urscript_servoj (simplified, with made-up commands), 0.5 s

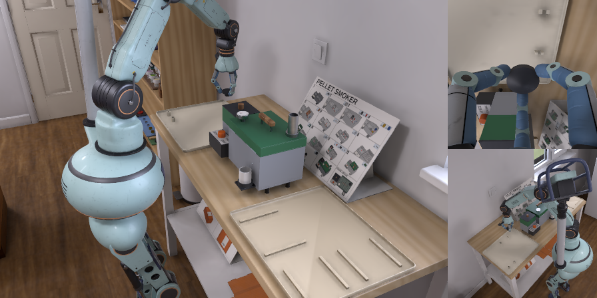R joints -24 26 99 -2 50 54, 468 209 175, 2 2 -100, 87 -49 1, 40, tips 0 -27 146, 24 14 146, -25 15 146. Torso joints 321. Base. Camera -185 -1200 786, 36 79 -50, 91 -41 -1
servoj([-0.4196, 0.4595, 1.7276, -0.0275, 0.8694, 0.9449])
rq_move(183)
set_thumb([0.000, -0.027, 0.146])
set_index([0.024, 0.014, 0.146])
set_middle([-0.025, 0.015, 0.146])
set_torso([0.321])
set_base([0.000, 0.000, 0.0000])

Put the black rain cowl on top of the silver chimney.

servoj([-0.1682, 0.3232, 1.8027, -0.0146, 0.9392, 0.6941])
rq_move(209)
set_thumb([0.000, -0.014, 0.142])
set_index([0.009, 0.005, 0.140])
set_middle([-0.010, 0.005, 0.140])
